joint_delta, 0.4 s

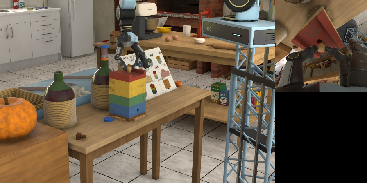R joints 42 52 -22 108 42 44 98, 395 -460 279, 4 28 -96, -98 19 1, 20, tips 0 -23 175, 30 95 176, 0 21 177, -30 95 176. Torso joints 779. Base. Camera 1169 1483 752, -37 -88 -28, -92 39 1

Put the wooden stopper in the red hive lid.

R503500504502507494497485t500526488i500500500m500461479r500500500 B500500500
